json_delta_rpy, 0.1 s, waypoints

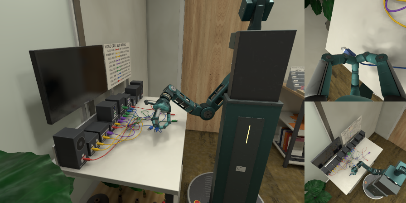R -225 442 93, -58 9 -81, 79 -14 -59, 0, tips 0 -6 134, 8 5 140, -8 5 140. Base. Camera -993 284 535, 91 22 -35, 23 -97 -1

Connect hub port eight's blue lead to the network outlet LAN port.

{"arm": {"position": {"x": -53.5, "y": 2.6, "z": -32.5}, "rotation": {"roll": 0.2, "pitch": 0.8, "yaw": 7.2}, "grip": 0.08, "thumb": {"thumb_x": 0.0, "thumb_y": 10.9, "thumb_z": -9.0}, "index": {"index_x": -25.0, "index_y": -14.0, "index_z": -25.0}, "middle": {"middle_x": 25.0, "middle_y": -14.0, "middle_z": -25.0}}}
